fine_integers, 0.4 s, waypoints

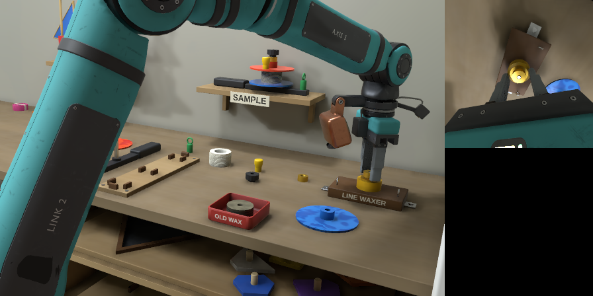R 844 -83 59, 0 0 -100, -61 -79 0, 41. Camera -42 -544 370, 67 69 -28, 72 -69 4
84421,-8333,5924,-29703,10138,-41,4113

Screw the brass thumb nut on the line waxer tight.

84395,-8399,6007,-29721,10282,-4,113
